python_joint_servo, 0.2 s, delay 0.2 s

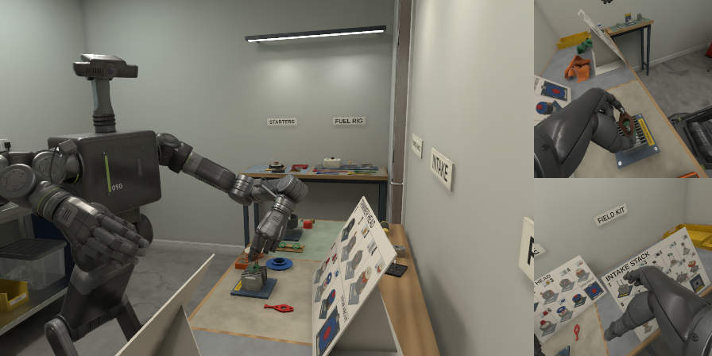R joints 12 97 -13 125 -117 28 -75, 460 -306 1179, 41 71 -57, 86 -50 0, 96, tips 15 -12 123, 21 106 124, 4 106 125, -13 107 122, -28 104 102. L joints 56 26 -45 73 94 -89 -32, 469 94 993, -41 -12 -90, -27 96 -1, 33, tips 15 -13 125, 15 -79 126, 6 -44 69, -10 -41 61, -21 -40 55. Torso joints 381. Base. Camera 1015 -747 1420, -50 84 -20, 86 50 -3
right.servo_j([0.210, 1.691, -0.218, 2.188, -2.047, 0.487, -1.317])
right.gripper.move(0.096)
right.move_thumb(0.015, -0.012, 0.123)
right.move_index(0.021, 0.106, 0.124)
right.move_middle(0.004, 0.106, 0.125)
right.move_ring(-0.013, 0.107, 0.122)
right.move_little(-0.028, 0.104, 0.102)
left.servo_j([0.969, 0.458, -0.786, 1.269, 1.632, -1.555, -0.552])
left.gripper.move(0.033)
left.move_thumb(0.015, -0.013, 0.125)
left.move_index(0.015, -0.079, 0.126)
left.move_middle(0.006, -0.044, 0.069)
left.move_ring(-0.010, -0.041, 0.061)
left.move_little(-0.021, -0.040, 0.055)
torso.move(0.381)
base.move(0.000, 0.000, 0.000)

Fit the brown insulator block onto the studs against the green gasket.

right.servo_j([0.211, 1.690, -0.220, 2.188, -2.050, 0.485, -1.316])
left.servo_j([0.940, 0.456, -0.817, 1.236, 1.628, -1.511, -0.606])
left.gripper.move(0.018)
left.move_thumb(0.015, -0.018, 0.124)
left.move_index(0.016, -0.074, 0.125)
left.move_little(-0.021, -0.039, 0.056)
